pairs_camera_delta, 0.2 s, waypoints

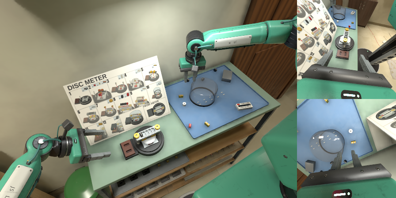R 205 -99 888, 7 64 76, -99 11 0, 32. L -168 164 668, 79 7 61, 41 68 -61, 88. Base. Camera 763, -7 -64 -76

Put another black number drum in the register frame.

R: position x=+60 y=-56 z=+42 rotation rx=-1.5 ry=-11.2 rz=-13.1 | L: position x=+0 y=+0 z=+0 rotation rx=-0.5 ry=-0.4 rz=+0.2 | base forward=+0 left=+0 turn_left=+0.0
